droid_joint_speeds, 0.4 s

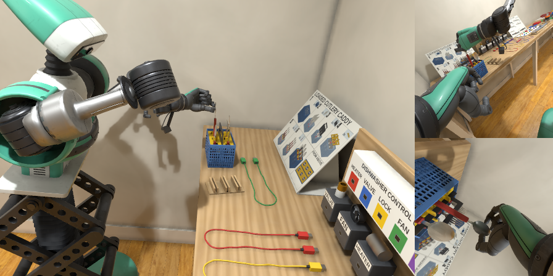R joints 122 3 -115 106 10 -64 31, 540 162 223, 99 -13 -10, 13 99 -2, 16, tips 17 25 107, 17 67 108, 6 44 66, -10 41 60, -21 41 54. L joints -21 28 52 138 102 -86 -25, 303 284 122, 9 -48 -87, -76 53 -37, 19, tips 16 -23 107, 17 -71 108, 6 -43 74, -10 -41 66, -21 -40 59. Torso joints 231. Base. Camera 342 -846 583, 15 89 -43, 99 -13 7

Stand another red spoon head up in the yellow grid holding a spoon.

[-0.45, 0.02, 0.01, -0.08, -0.37, -0.10, -0.09, 0.99, 0.000, 0.000, 0.000, 0.000, 0.000, 0.000, 0.000, 0.000, 0.000, 0.000, 0.000, 0.000, 0.000, 0.000, 0.000, 0.00, 0.00, 0.00, 0.00, 0.00, 0.00, 0.00, 0.79, 0.000, 0.000, 0.000, 0.000, 0.000, 0.000, 0.000, 0.000, 0.000, 0.000, 0.000, 0.000, 0.000, 0.000, 0.000, 0.000, 0.000, 0.000, 0.000]
